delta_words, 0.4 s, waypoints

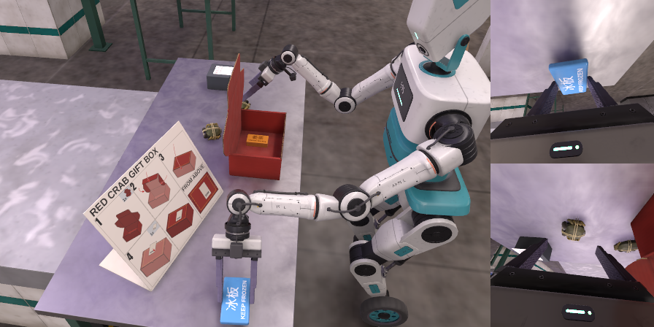R 11 886 1407, -63 75 20, -31 0 -95, 123. L -25 947 483, -3 79 -62, 100 0 -5, 74. Base. Camera 981, 0 69 73, 100 0 0

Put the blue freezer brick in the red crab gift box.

R right 0 L right 12 up 51 away 72 cw 12 close 10
